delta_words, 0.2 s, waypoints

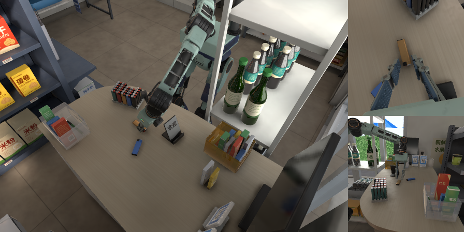R -131 826 620, -31 91 29, 69 0 72, 34. Base. Camera 866, 0 77 63, 100 0 0

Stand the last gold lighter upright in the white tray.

R left 1 down 11 B500500500
